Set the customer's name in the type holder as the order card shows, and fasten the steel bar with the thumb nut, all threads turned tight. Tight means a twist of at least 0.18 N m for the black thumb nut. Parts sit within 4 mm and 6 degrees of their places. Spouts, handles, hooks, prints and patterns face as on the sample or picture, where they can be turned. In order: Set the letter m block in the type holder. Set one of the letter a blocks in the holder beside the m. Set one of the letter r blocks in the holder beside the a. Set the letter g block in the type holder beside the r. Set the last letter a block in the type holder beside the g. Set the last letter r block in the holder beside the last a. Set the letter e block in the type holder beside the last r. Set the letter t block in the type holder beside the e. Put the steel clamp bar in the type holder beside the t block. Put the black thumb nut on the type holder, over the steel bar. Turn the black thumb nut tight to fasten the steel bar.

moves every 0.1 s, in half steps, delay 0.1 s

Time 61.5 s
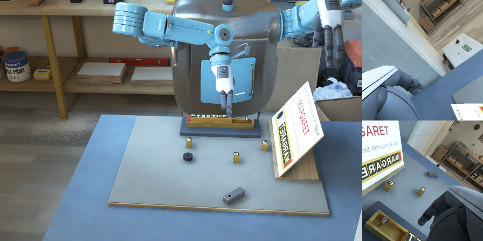C532 R534678557513599499488500401017t515524624i516569625m506543574e462610570 L586614514500600500492500600096t515512623i521394624m504394625e623600590

hold
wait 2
Rt500496501i500505501m500500504
Rt500485503i502517503m499504521
Rt500473501i505527501m498525543
Rt501469498i507528498m498549545
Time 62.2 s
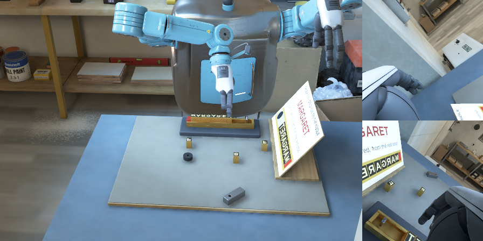C532 R534678557513599499488500401031t515515626i516580627m506543586e462610570 L586614514500600500492500600096t515512623i521394624m504394625e623600590

Rt501477497i506520497m501558530
Rm502536510
Rm502521501
Ri501501500
R501500497t499502501i501495501m500497500
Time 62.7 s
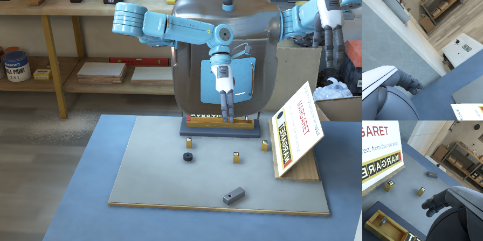C532 R534678557513599499488500401096t516488623i523605624m506602626e462610570 L586614514500600500492500600096t515512623i521394624m504394625e623600590

R500500485501498502500t500508501i501489501m500489499
R498500468501492504500t500513501i500488500
R497500437500484506500t500513501m500489500
R496500409501476508500i500492499m500488500
R497500387499470509500i500489500m500488500e479524495
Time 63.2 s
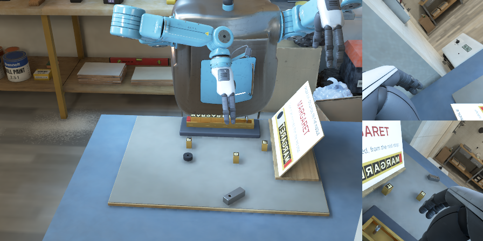C532 R534678547509600501497501400075t515501627i524592625m506591625e458614569 L586614514500600500492500600096t515512623i521394624m504394625e623600590

R494500376498466512500t500502498i500487500m500488500e489522494
R494500371498464512500t500507499i500487500m500488500e504526488
R496500369495464510500t500509499i500488500m500488500e512528482
R496502369495466510500t500511500i500493500m500495500e527532481
R494502371495466510500t500512500i500495500m500496500e541534478
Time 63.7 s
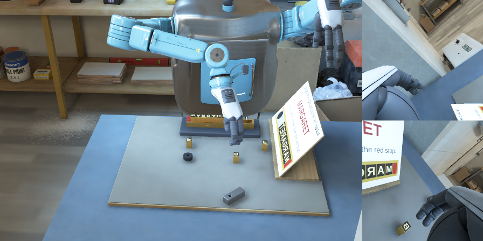C532 R532678514498600501527501404047t515510624i524573625m506572625e460621566 L586614514500600500492500600096t515512623i521394624m504394625e623600590

R497502377494466511500t500511500i500497500
R496504381493466509500t500501500i500499500
R498510396494470507500t499500500
R499518410494476507500t500504500i500499500
R501520437493484505500i500498500m500498500
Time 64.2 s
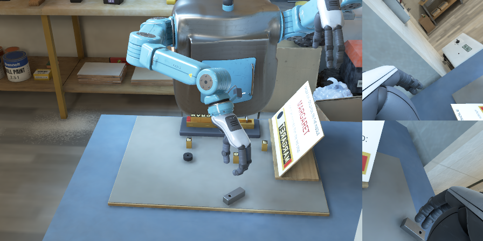C532 R530681481489599495555501417036t515519624i524570625m506570625e478634560 L586614514500600500492500600096t515512623i521394624m504394625e623600590

R501518465496490501500t500501500i500500501m501500500
R500510485498494501500t500501500i500500501
R502504495t500501500i500500499m500501500
Ri500499499
Rt500502500
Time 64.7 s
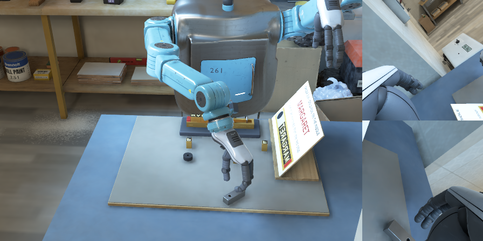C532 R530683476489599492559501420031t515523624i524569625m506570625e485637560 L586614514500600500492500600096t515512623i521394624m504394625e623600590

hold
R500502500
R501508502498498501500
R501518502
R503528501499498498500
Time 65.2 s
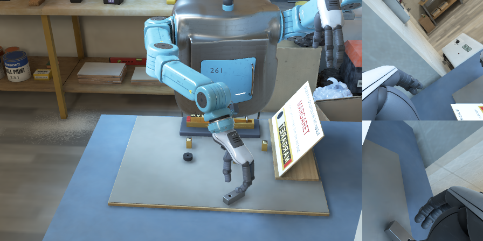C532 R530685476488599491560500420030t515524624i524569625m506570625e483638560 L586614514500600500492500600096t515512623i521394624m504394625e623600590

R503532501
R503534501500498500500t500501500m500499500
R501526502t500505500i500496500m500495500
R501518502
R500508500t500505500m500495500
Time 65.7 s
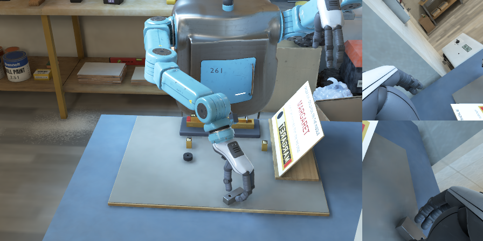C532 R531692476489599491561500421023t516528624i524566625m506566625e482642560 L586614514500600500492500600096t515512623i521394624m504394625e623600590

Rt500505500i500496500m500495500
Ri500496500m500495500
Rt500499500m500495500
Rt500501499i500501500m500499499
R500494500t500510497i499498499m500497498
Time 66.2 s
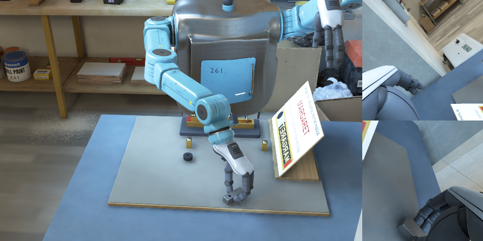C532 R531692476489599491561500421018t516529625i524563625m506561626e483642560 L586614514500600500492500600096t515512623i521394624m504394625e623600590

R501484502t501518495i499494498m500494497
R504464516500488500500t501521493i499491497m500491496e479474502
R505444535500472500500e458464502
R507440562500448500500t501518494m499490496e435470504
R514448589500424500500e425484506
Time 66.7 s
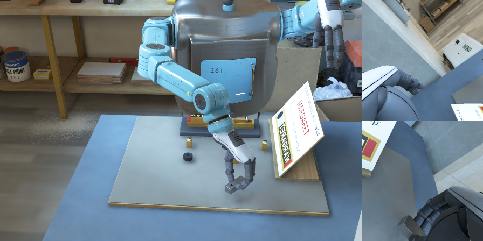C532 R532683483491599489576500435015t516533624i524563625m507562625e474636560 L586614514500600500492500600096t515512623i521394624m504394625e623600590

R516464607500408500500e435502504
R518482616502400499500e454516503
R519492619502398499500e473522502
R519498619502396499500e491522499
R519500619503396501500e509520496
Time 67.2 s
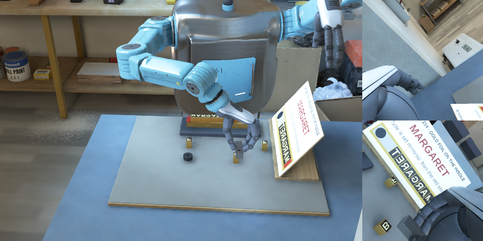C532 R537678513502599485598500518015t516533624i524563625m506562625e462639561 L586614514500600500492500600096t515512623i521394624m504394625e623600590

R519500619503396501500e522516496
R521500619503396501500e536512492
R521500619503396501500e543510494
R520502610503402501500e547508494
R518500600502410499500e548504496
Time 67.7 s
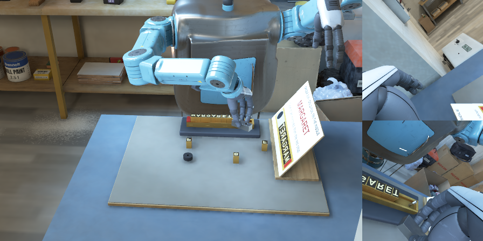C532 R542678544512599492544501590015t516533624i524563625m506562625e470642560 L586614513500600500492500600096t515512623i521394624m504394625e623600590

R514500578502430499500e542502497
R509500550503456501500
R503500525503478501500
R502500510
hold
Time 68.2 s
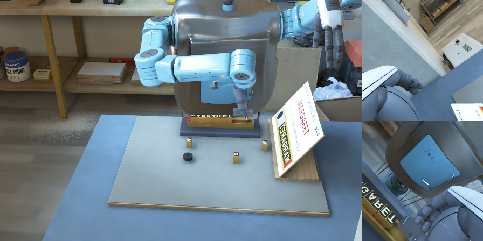C532 R544678556514599498509500600015t516533624i524563625m506562625e477643560 L586614513500600500492500600096t515512623i521394624m504394625e623600590

hold
hold
R499498498502498499500
R497500497
R496502495504498499500
R493502494506496498500
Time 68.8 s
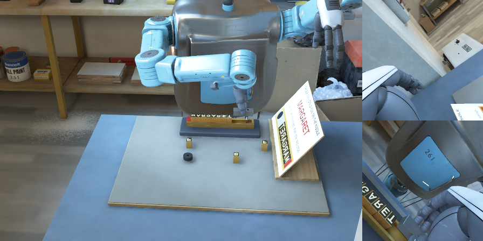C532 R544678556515599500508499600015t516533624i524563625m506562625e477643560 L586614514500600500492500600096t515512623i521394624m504394625e623600590

R496500495
R499502498
hold
R501504502
R503504503
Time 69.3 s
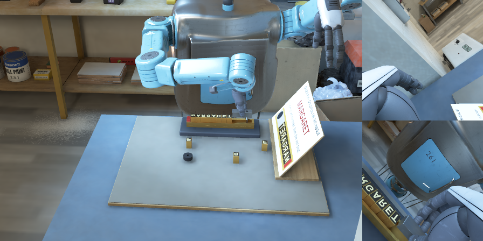C532 R544679555515599502506497600015t516533624i524563625m506562625e477644560 L586614514500600500492500600096t515512623i521394624m504394625e623600590

R503504503
R503504501
R500504500
hold
R499502498
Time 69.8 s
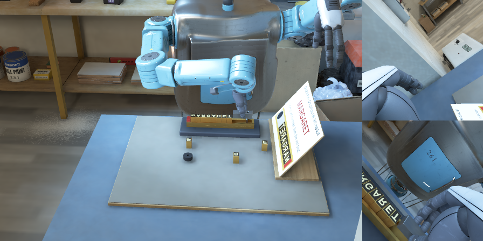C532 R544680556515599502506497600015t516533624i524563625m506562625e477645560 L586614514500600500492500600096t515512623i521394624m504394625e623600590

hold
hold
hold
R498502501
R498504501
R500510500
